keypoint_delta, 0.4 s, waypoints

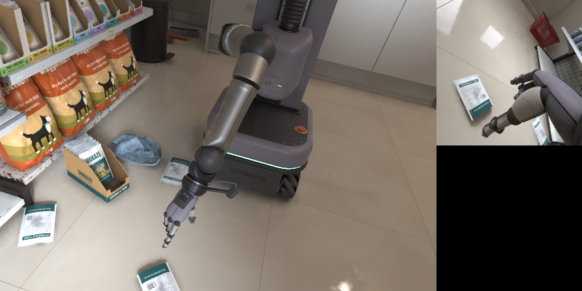R 2 636 479, 0 100 0, -60 0 -80, 61, tips 13 -11 103, 13 89 104, 5 36 63, -8 34 55. Camera 829, 9 59 80, 99 -16 0

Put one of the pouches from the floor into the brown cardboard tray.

R500600500502501503497501496t500500500i500500500m500500500r500500500
